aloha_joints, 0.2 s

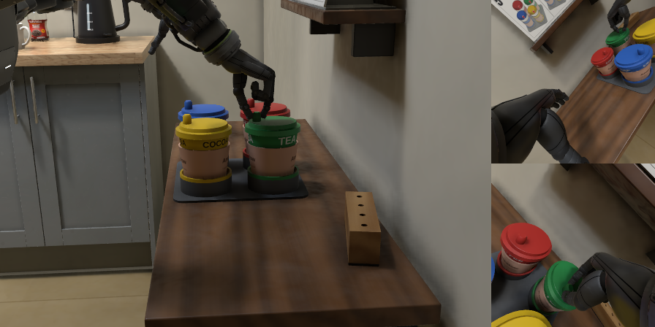R joints 113 28 -120 104 -118 54 -97, 570 -62 141, 5 0 -100, 99 13 5, 4, tips 14 28 104, 13 51 105, 5 37 55, -8 35 49, -18 34 44. L joints 121 88 -109 131 80 -65 32, 429 299 201, 0 0 -100, -97 26 0, 81, tips 13 23 96, 18 -102 96, 3 -102 97, -11 -102 95, -23 -97 78. Torso joints 662. Base. Camera 472 -1075 370, 7 95 -30, 100 -8 -1
[2.105, 1.531, -1.903, 2.295, 1.388, -1.142, 0.558, 1.00, 0.013, 0.023, 0.096, 0.018, -0.102, 0.096, 0.003, -0.102, 0.097, -0.011, -0.102, 0.095, -0.023, -0.097, 0.078, 1.969, 0.481, -2.100, 1.821, -2.055, 0.946, -1.695, 0.05, 0.014, 0.028, 0.104, 0.013, 0.051, 0.105, 0.005, 0.037, 0.055, -0.008, 0.035, 0.049, -0.018, 0.034, 0.044, 0.662, 0.000, 0.000, 0.000]

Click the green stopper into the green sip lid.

[2.104, 1.530, -1.904, 2.294, 1.388, -1.142, 0.558, 1.00, 0.012, 0.024, 0.095, 0.018, -0.102, 0.096, 0.003, -0.103, 0.097, -0.011, -0.102, 0.094, -0.024, -0.099, 0.077, 1.965, 0.480, -2.101, 1.819, -2.059, 0.943, -1.695, 0.07, 0.014, 0.027, 0.104, 0.013, 0.053, 0.105, 0.005, 0.037, 0.055, -0.008, 0.035, 0.048, -0.018, 0.035, 0.044, 0.662, 0.000, 0.000, 0.000]
